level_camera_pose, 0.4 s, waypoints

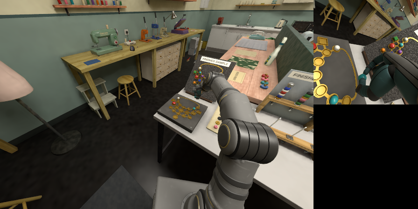R 256 426 537, 0 100 1, 4 -1 100, 5, tips 15 26 91, 16 49 92, 6 37 53. Base. Head 8 42. Camera 528, 0 68 74, 100 0 0
R564607384500600501504499600005t500500500i500500500m500500500 B500500500 E500500

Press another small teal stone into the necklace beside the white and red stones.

R554611387500600500493500600000t501510496i501491495 B500501501
